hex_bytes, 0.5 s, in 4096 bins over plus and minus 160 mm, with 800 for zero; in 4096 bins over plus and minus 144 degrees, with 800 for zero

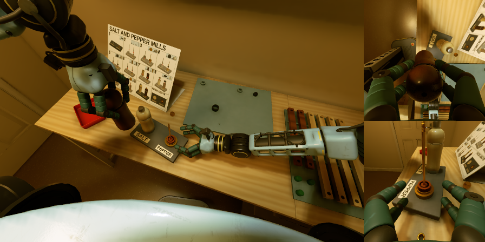R 1 535 249, -92 31 25, 26 0 97, 65, tips 19 -41 131, 19 41 131, -19 41 131, -19 -41 131. L -171 286 229, 3 100 0, 26 -1 97, 35, tips 19 26 131, 19 -26 131, -19 -26 131, -19 27 131. Base. Camera 608, 0 84 53, 100 0 0

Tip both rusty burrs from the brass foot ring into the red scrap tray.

7CD8058C580080080069F800800800800800800800800800800800800800800800800800800D17800800800800800800800800800800800800800800800
